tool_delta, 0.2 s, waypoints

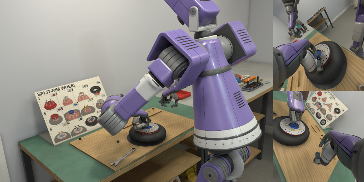R 157 588 1476, 0 100 0, -96 0 27, 12, tips 18 27 106, 17 66 108, 6 43 74, -10 40 66. L 3 643 1330, 10 99 9, -83 13 -55, 7, tips 18 -31 107, 19 -61 107, 6 -45 63, -11 -43 56. Base. Camera 709, -1 31 95, 100 5 0

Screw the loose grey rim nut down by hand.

R500500500500500500500i500500500m500500500r500500500 L501500500501500447499t500499499i499499500m500501506r501502508 B500500500
